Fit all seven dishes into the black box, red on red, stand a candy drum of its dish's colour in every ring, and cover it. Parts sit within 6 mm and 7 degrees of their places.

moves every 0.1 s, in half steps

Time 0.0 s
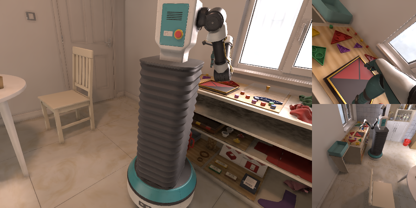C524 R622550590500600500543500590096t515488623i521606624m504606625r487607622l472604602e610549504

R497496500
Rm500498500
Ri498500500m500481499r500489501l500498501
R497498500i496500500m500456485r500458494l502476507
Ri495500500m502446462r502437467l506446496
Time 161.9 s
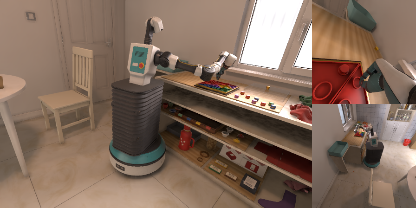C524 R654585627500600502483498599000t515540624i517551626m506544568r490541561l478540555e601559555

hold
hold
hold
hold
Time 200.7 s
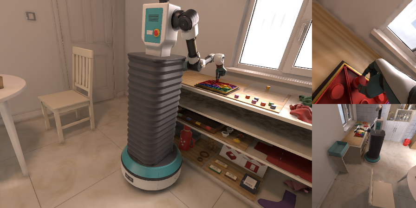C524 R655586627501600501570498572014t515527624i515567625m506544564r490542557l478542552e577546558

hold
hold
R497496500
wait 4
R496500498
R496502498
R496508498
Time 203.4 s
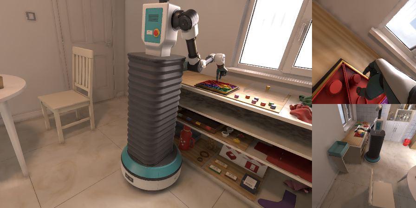C524 R656584622502600502570497571025t515519625i515574625m506544571r490541563l478540556e578548554

R536488392r500500502
R542494379m500500502r500500502l500500502
R542496379m500500501
R540496378
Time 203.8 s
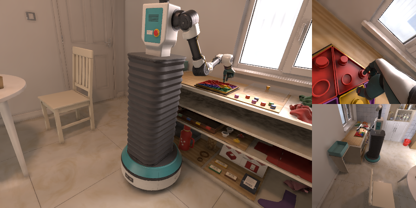C524 R664583600502600502570498571025t515519625i515575625m506544574r490540566l479539559e585550534

R540496381
R539496379
R540496381
R540496381
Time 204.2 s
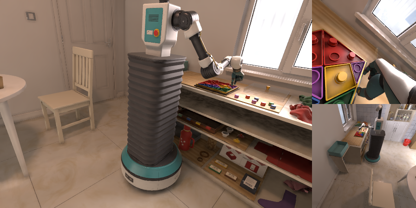C524 R671583580502600502570498571025t515519625i515575625m506544574r490540566l478539560e593545509

R542496379
R540498381
R540498383
R535502397
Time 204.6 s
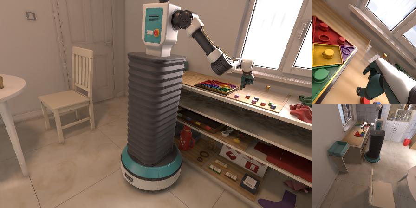C524 R679583556502600502570498571025t515519625i515575625m506544574r490540566l478539560e599530486

R529506418
R517512445
R508514468
R503512487
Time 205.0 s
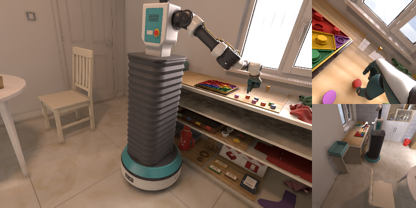C524 R685586541502600502570497571025t515519625i515575625m506544574r490540566l478539560e601522479

R500508497
hold
hold
hold
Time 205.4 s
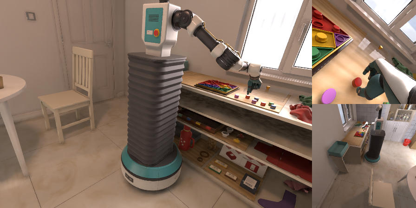C524 R685587540502600502570498571025t515519625i515575625m506544574r490540566l478539560e601523480

R496508501
R494518502
R496524501
R497522503
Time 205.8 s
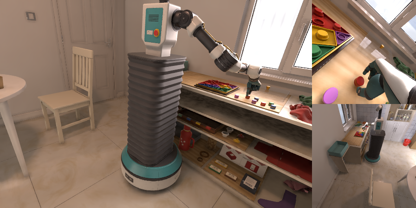C524 R685591540502600502570498571025t515519625i515575625m506544574r490540566l478539560e600526481

R498516501
R497510503
R497502500
hold
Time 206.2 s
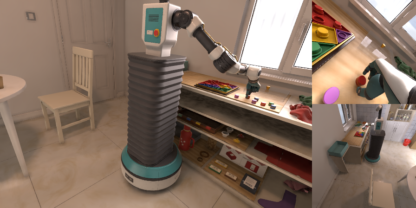C524 R685593541502600502570498571025t515519625i515575625m506544574r490540566l478539560e599528483

hold
R498496501
hold
Rt500507499i500495500
hold
Ri500495500
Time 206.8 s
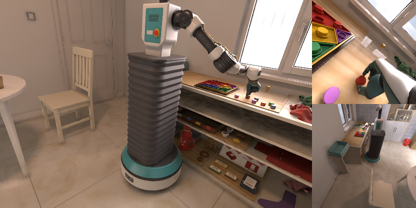C524 R685593540502600502570498571018t515524624i515571625m506544574r490540566l478539560e599528483

Rt500504500i500495500
Ri500495500
Rt500500501i500497500
Rt500502499i500496499l500500499
